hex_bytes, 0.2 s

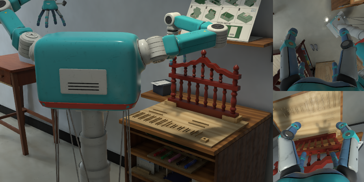R 185 422 1892, 0 100 0, 17 0 99, 114, tips 0 -64 123, 64 0 123, 0 64 123, -64 0 123. L -463 242 2003, 0 100 0, 99 0 -11, 126, tips 0 73 123, 73 0 123, 0 -73 123, -73 0 123. Base. Camera 746, 0 30 95, 100 1 0

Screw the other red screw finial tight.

80678881A80481375617E800800800800800800800800800800800800800800800800800800000800800800800800800800800800800800800800800800
